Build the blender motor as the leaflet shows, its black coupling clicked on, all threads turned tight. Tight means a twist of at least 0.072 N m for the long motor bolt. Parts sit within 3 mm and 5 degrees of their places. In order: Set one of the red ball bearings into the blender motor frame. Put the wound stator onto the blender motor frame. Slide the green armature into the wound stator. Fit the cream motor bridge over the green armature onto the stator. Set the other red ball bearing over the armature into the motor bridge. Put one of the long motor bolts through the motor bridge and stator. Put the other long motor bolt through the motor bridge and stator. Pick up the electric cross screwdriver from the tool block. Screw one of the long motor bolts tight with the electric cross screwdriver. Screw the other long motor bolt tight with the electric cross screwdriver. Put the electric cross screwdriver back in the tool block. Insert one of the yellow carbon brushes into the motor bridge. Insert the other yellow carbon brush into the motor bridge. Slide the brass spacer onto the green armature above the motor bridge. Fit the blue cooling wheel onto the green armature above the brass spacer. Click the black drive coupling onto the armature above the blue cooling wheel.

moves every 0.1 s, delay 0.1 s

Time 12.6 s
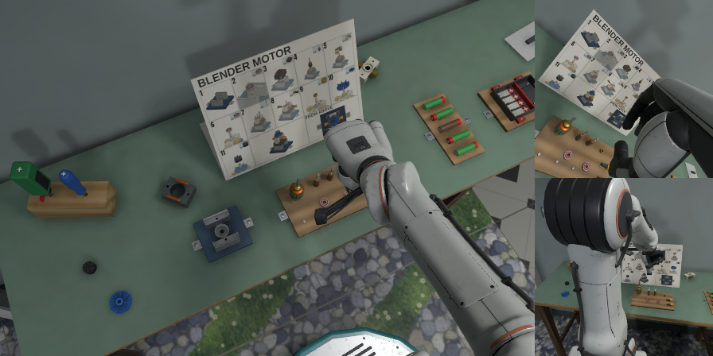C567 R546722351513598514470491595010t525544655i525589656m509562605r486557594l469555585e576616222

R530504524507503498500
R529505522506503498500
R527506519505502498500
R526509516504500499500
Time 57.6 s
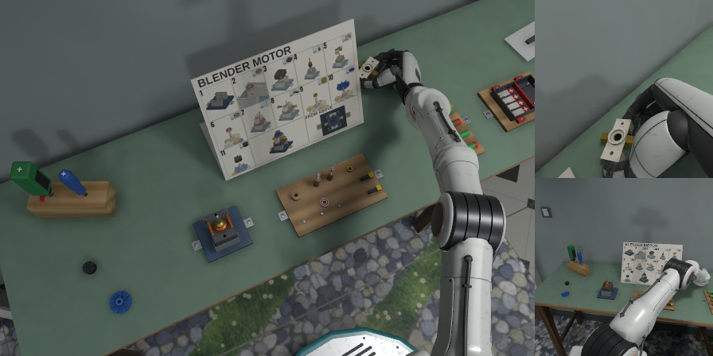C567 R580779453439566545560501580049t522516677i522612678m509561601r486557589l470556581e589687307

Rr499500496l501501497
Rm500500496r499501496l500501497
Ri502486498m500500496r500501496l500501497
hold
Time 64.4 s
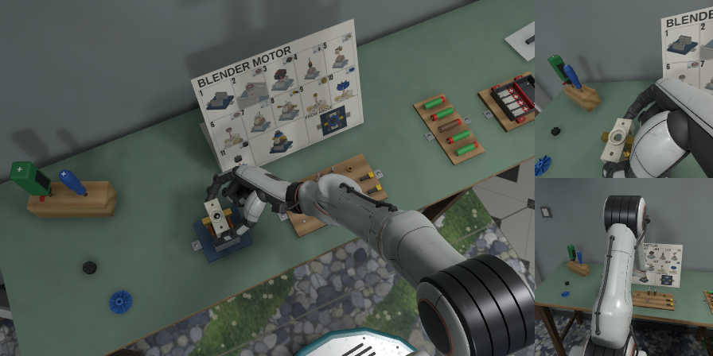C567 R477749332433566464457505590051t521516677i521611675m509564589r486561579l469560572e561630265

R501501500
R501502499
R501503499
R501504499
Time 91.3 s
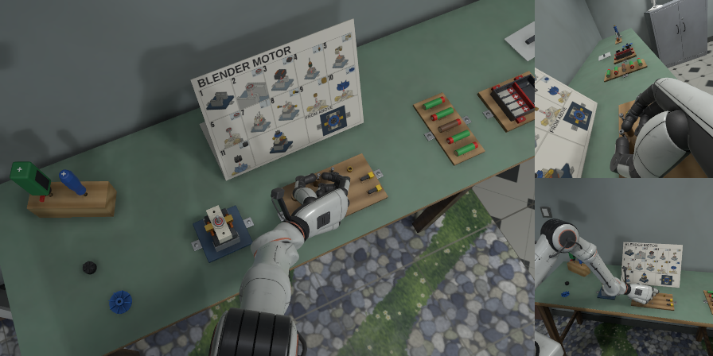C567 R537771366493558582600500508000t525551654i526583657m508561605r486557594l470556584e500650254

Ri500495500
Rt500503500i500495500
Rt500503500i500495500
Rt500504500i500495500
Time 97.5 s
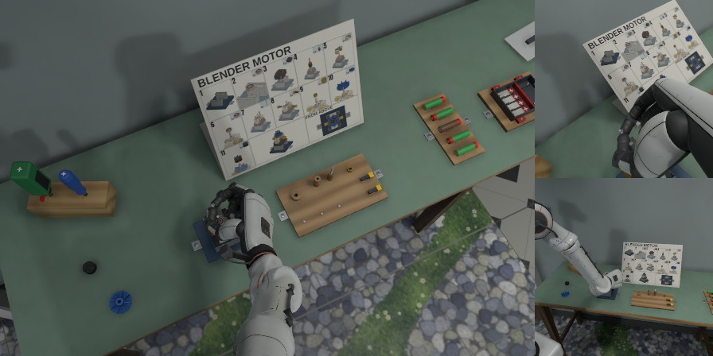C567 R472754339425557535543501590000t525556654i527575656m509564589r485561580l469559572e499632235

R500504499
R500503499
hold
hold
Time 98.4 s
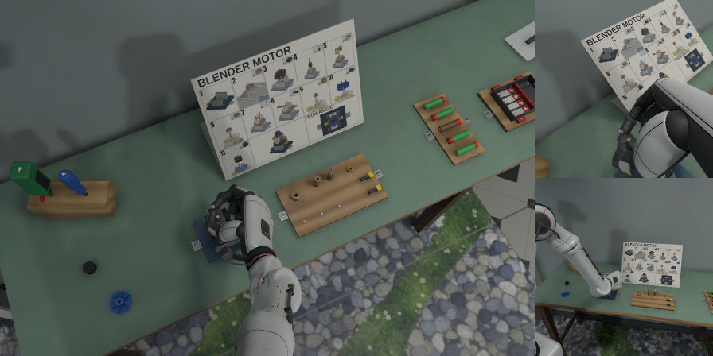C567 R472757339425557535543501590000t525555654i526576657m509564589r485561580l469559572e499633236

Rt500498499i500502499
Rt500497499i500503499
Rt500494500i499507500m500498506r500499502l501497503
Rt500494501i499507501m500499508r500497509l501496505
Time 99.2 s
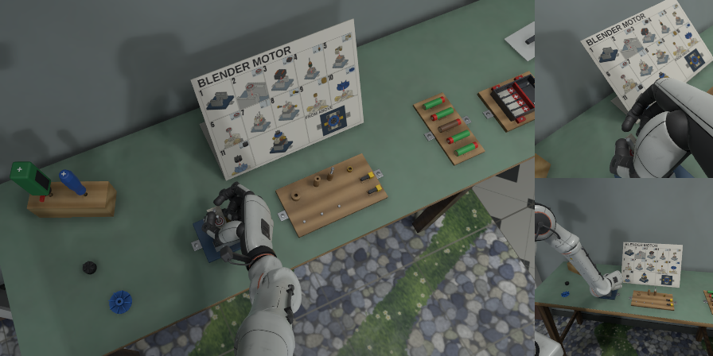C567 R472757339425557535543501590005t525547654i525585657m509562598r486559587l469556580e499633236

R501496499m500500503r500500503l501500503
R501490499r500500503
R500485499m500500503
R500484499m500500503r500499502l500500501
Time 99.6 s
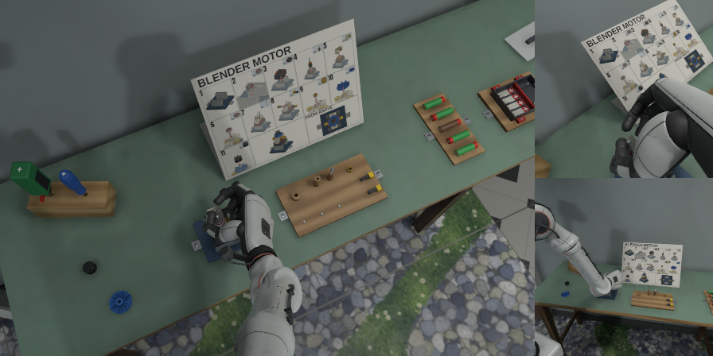C567 R472756339425557535543501590004t525548654i525585657m509562602r486559590l470555583e499632235

R500489499m500500502r500499502
hold
hold
hold
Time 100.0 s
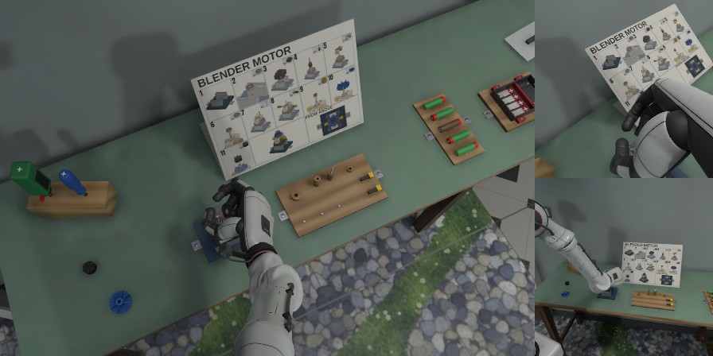C567 R472750339426557535543501590004t525548654i525585657m509562605r486557593l469555585e498630231

hold
R507492501501503500500
R515486504503507499500
R527485508504511499500
R536488512504515499500
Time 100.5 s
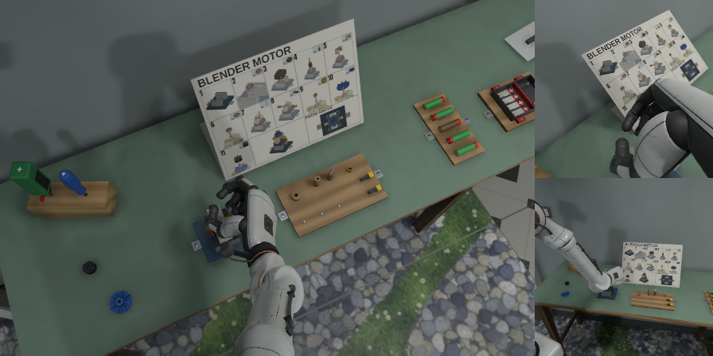C567 R476747340428556540548499588004t525548654i525585657m509562605r486557593l469555585e498629229

R541491514503517499500
R542494515503518499500
R542497516502519499500
R541499516501519499500
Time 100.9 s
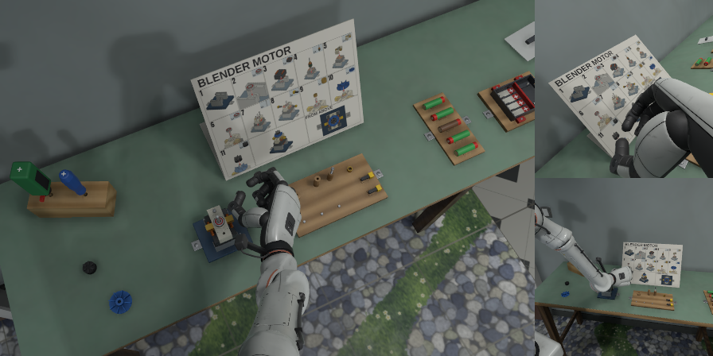C567 R493744348440555559567494574004t525548654i525585657m509562605r486557593l469555585e499628228

R541501516501519499500
R542503516501520499500
R542504517500520500500
R542505518500520500500
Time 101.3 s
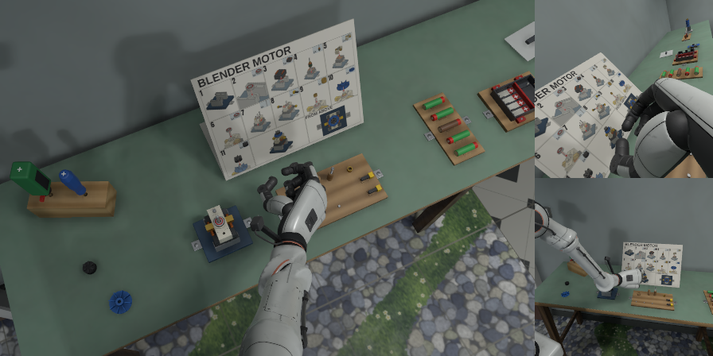C567 R513744356459555573585493553004t525548654i525585657m509562605r486557593l469555585e500631232

R543508518499520501500
R543513518499519502500
R541517517499518502500
R536520515498516502500
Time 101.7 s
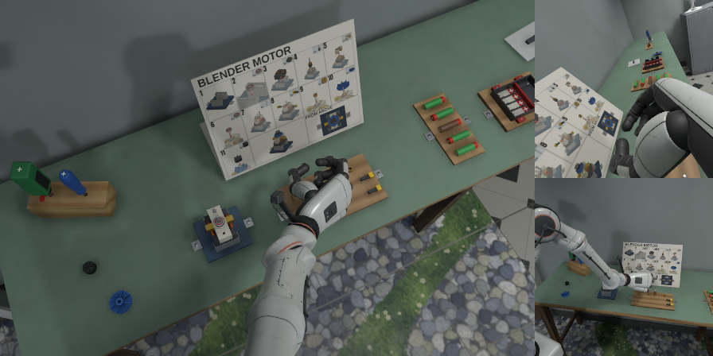C567 R533748365479555581596496528004t525548654i525585657m509562605r486557593l469555585e502636240

R526523511498512502500
R516524507498509502500
R507521502498506501500
R502516500
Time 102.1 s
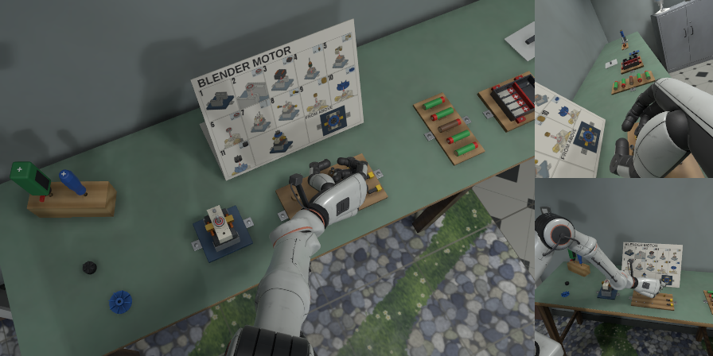C567 R545758370491557582599500510004t525548654i525585657m509562605r486557593l469555585e504645248

R500508499
hold
hold
hold
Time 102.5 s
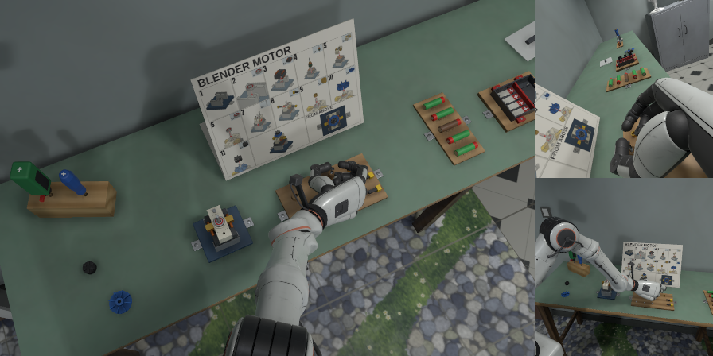C567 R546763370493558581600500508004t525548654i525585657m509562605r486557593l469555585e504648251

R499509499
R499518499
R500520499
R500514499
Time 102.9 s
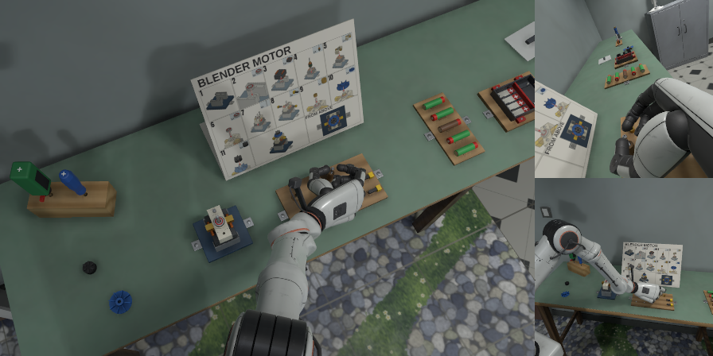C567 R546768370493558581600500508004t525548654i525585657m509562605r486557593l469555585e505650253

R500507499
hold
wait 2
Rt500505500i500495500
hold
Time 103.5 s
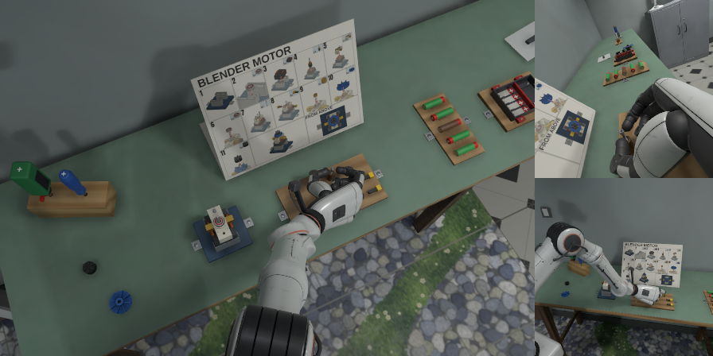C567 R546771370493558581600500508004t525548654i525585657m509562605r486557593l469555585e505653255

Ri501495500
Rt500503501i501494500
hold
Rt500503500i500495500
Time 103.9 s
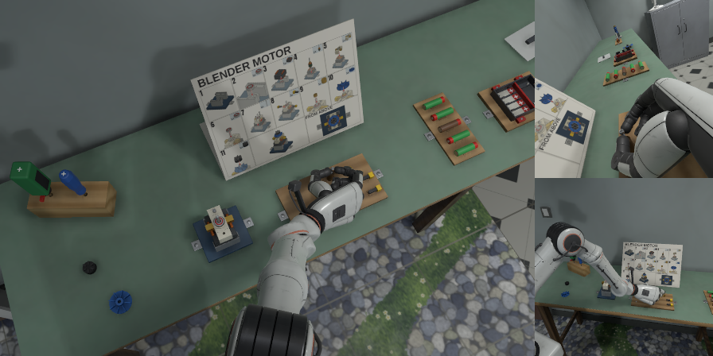C567 R546771370494558581600500508000t525553655i526580657m509562605r486557593l469555585e505653255

Rt500504499i500496499
Rt500502498i500497498m500500499l501500499
Rt500504497i501495496m500500496r500500496l501501497
Rt501506496i502493495m500499495l501501496
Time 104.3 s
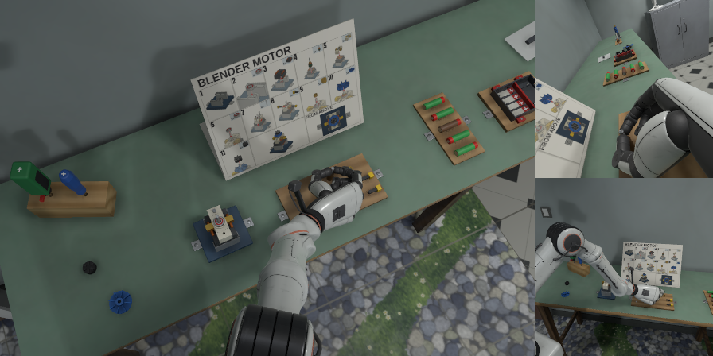C567 R546771370494558581600500508000t524555655i526576657m509562605r486557593l470555585e505653255

Rm500500495r500500496l501501496
Ri501494497m500500495r500500496l501501496
Rm500500496r500500496
Rm500500496r500501496l500501497
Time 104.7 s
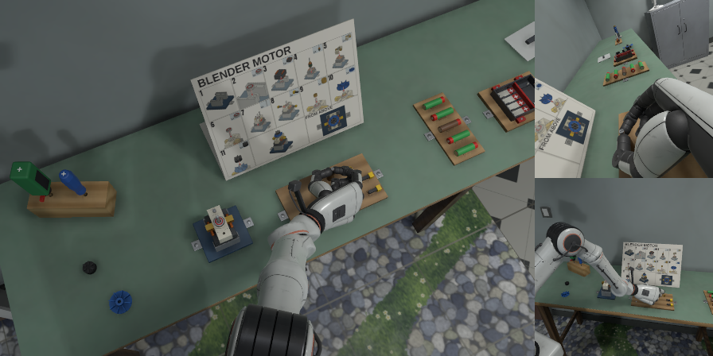C567 R546771370494558581600500508000t525555654i527575656m509562599r486557588l470556580e505653255

Rm500500496r500501496l500501497
R500493499
R500482499m500500496r500501496l500501497
R496469496501501500500
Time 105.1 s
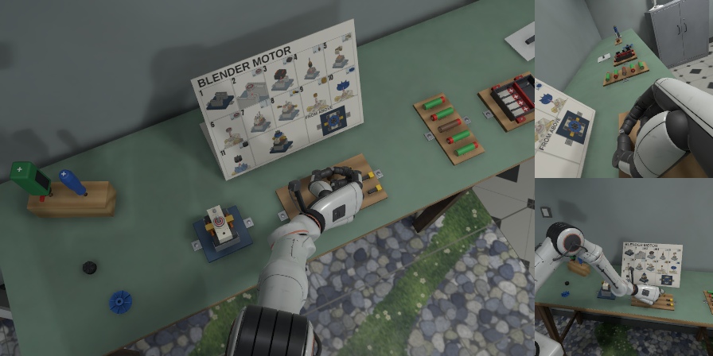C567 R546771370494558581600500508000t525555654i527575656m509562594r486558584l470558576e505652255

R490461492502502500500m500501497r499501497l500501497
R479461486502503500500
R468469479502503501500m500502498r499502498
R458475474502504501500
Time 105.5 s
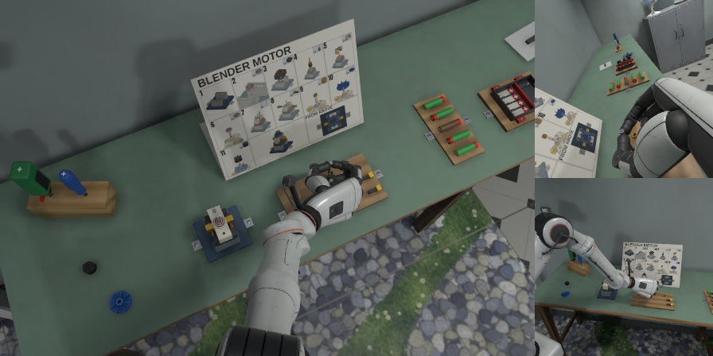C567 R542756367496556583600500505000t525555654i527575656m509563590r486559580l469559573e500642247

R456481472502504501500
R455484471501504501500
R455486471501504501500
R454488471501504501500
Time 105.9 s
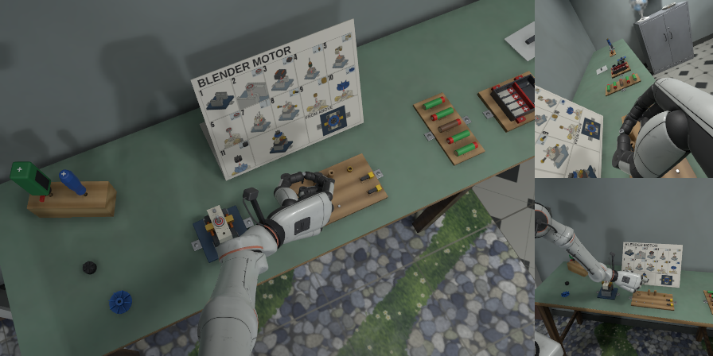C567 R524746355500554584600501499000t525555654i527575656m510564589r485560579l469559572e490633236

R454490470500504501500
R453491470500503501500
R454493471499502501500
R455496471
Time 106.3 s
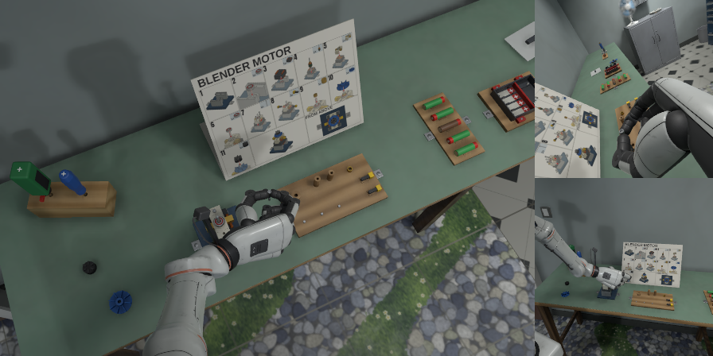C567 R504741342505553584600502492000t525555654i527575656m510564589r485560579l469559572e480628227

R457499472498501500500
R461504475497500499500
R469509480497499499500
R481513487497499500500
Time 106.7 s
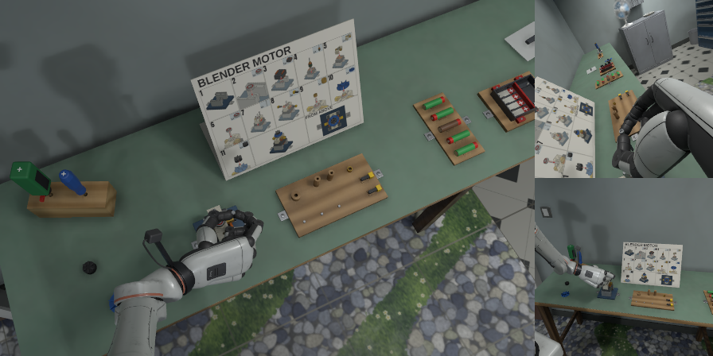C567 R485741330507556583599502490000t525555654i527575656m510564589r485560579l469559572e473626221

R492515495498500500500
R498513499
hold
hold
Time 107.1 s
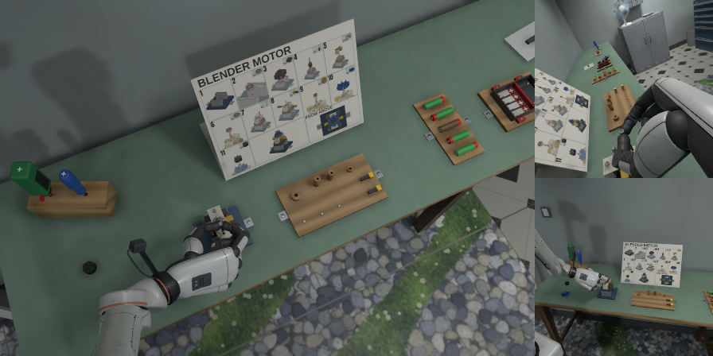C567 R480746326508558581599501490000t525555654i527575656m510564589r485560579l469559572e469628224

hold
hold
R502502499499500501500
R502504499
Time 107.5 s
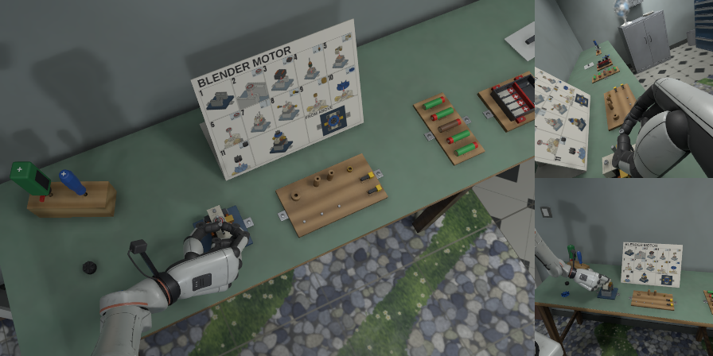C567 R480747326508558581600501490000t525555654i527575656m510564589r485560579l469559572e469628224

R501503500500500501500
R500502500
R501501499
R501501499
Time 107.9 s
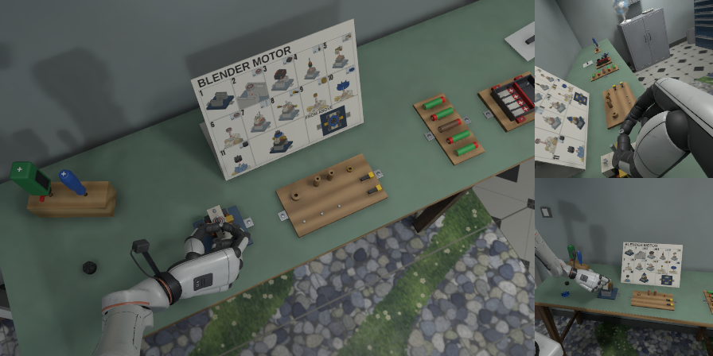C567 R480749326507558581599502490000t525555654i527575656m510564589r485560579l469559572e469628225

R501501499
R501501499
R501501499
hold
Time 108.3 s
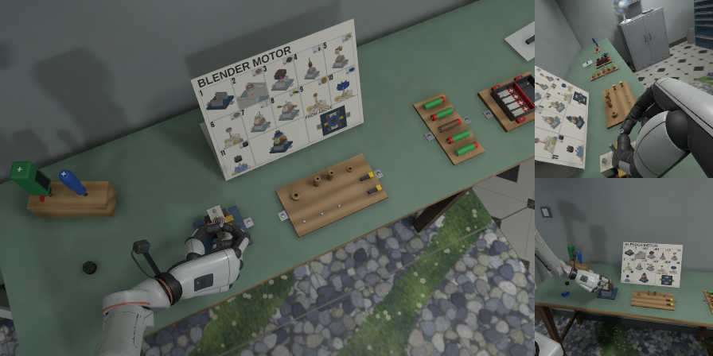C567 R480749326507558581599502490000t525555654i527575656m510564589r485560579l469559572e469629225

hold
hold
R500500499
R500503499
R501505500
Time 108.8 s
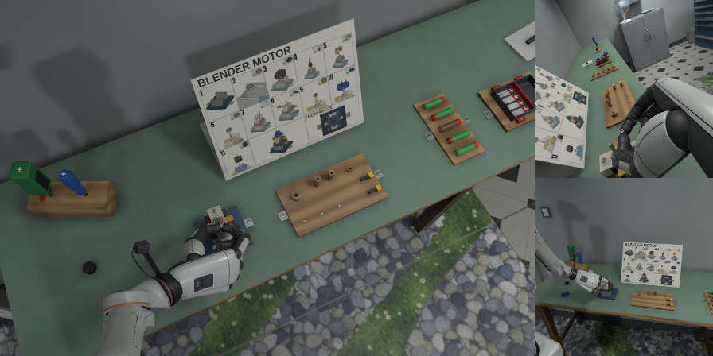C567 R480750326507558581599502490000t525555654i527575656m510564589r485560579l469559572e468629225

R501505500
R501504499
R500504499
R501505499
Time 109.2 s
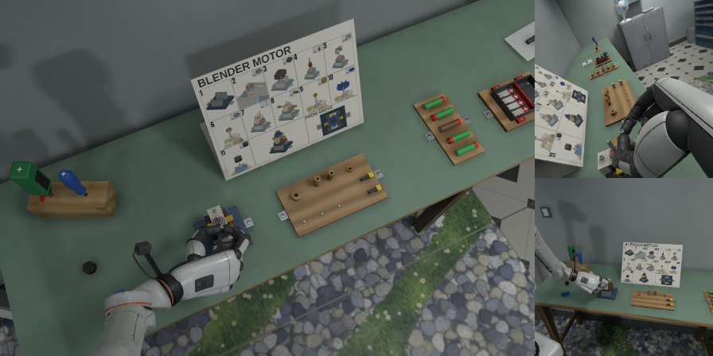C567 R480753326507558581599502490000t525555654i527575656m510564589r485560579l469559572e467630227

R501505499
R501505499
R500504500
R500505500
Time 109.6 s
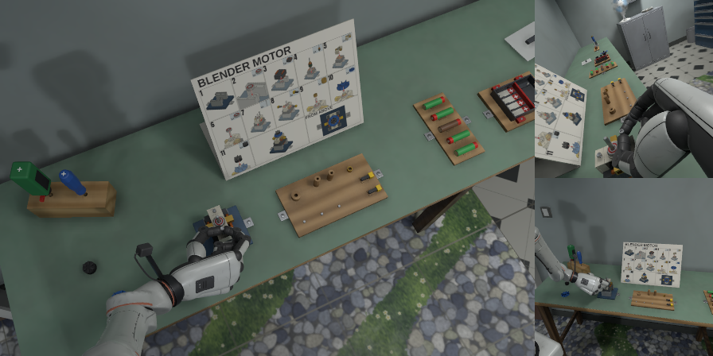C567 R480755326507558581599502490000t525555654i527575656m510564589r485560579l469559572e466631229

R501505499
R501505499
R501504499
R501503499
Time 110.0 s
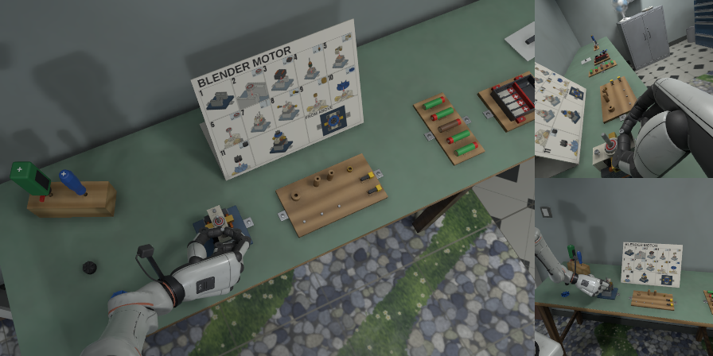C567 R480757326507558581599502490000t525555654i527575656m510564589r485560579l469559572e466633231

hold
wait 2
Rt501503499i501497499
Rt501500500i500499500
Rt500499500i500501500
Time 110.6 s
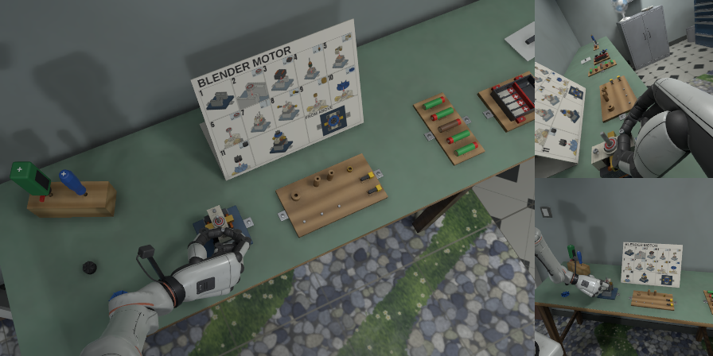C567 R480758326507558581599502490000t525555654i527575656m510564589r485560579l469559572e465633231

Rt500498500i500502500
Rt500498499i500502499
Rt500497499i500503499
Rt500494500i499507500m500499506r500500504l501498504
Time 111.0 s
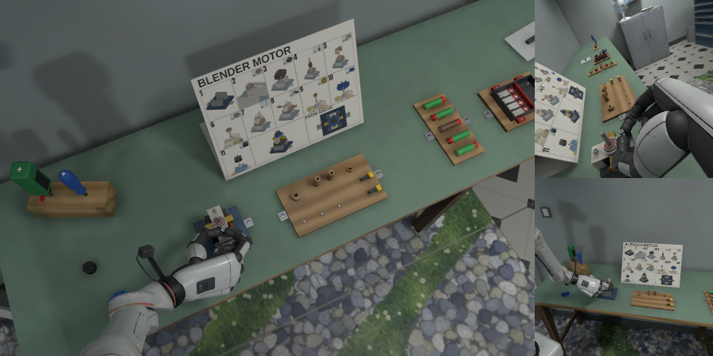C567 R480758326507558581599502490000t525553654i527578656m509564589r485560579l469559572e465633231

Rt500496501i499507501m500499508r500498505l500498504
Rm499499508r500497510l501498508
Rm499500508l501499506
Rm500500503r500500505
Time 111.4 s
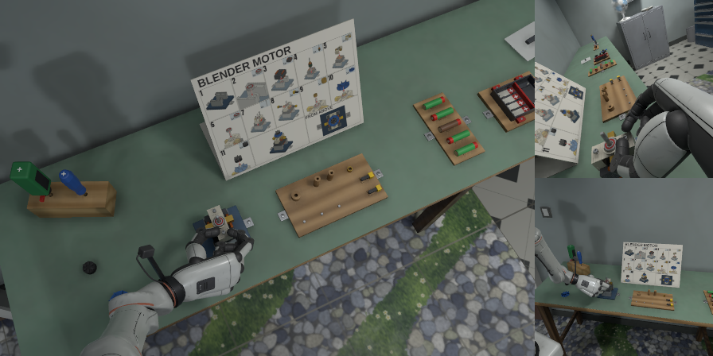C567 R480758326507558581599502490004t525548654i526585657m509563597r486558585l469557577e465633231

Rm500500503r500500503l500500502
R500495499m500500503r500500503l500500502
R500487499l501500502
R501479499m500500503r500500502l501500502
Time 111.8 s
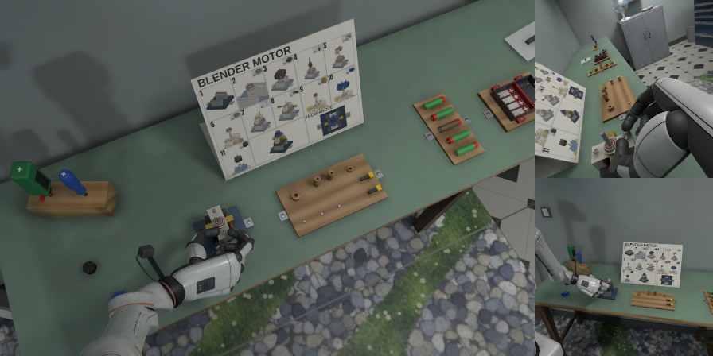C567 R480758326507558581599502490004t525548654i526585657m509562601r486558591l469556582e465633231

R501474500m500500503
R501476500l501499501
R501480499
R501487499
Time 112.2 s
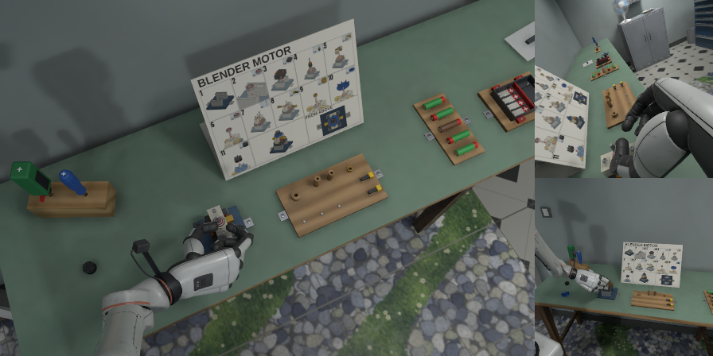C567 R480748326507559581600502490004t525548654i526585657m509562605r486558593l470556584e469628224

R501494500
R501498500
hold
hold
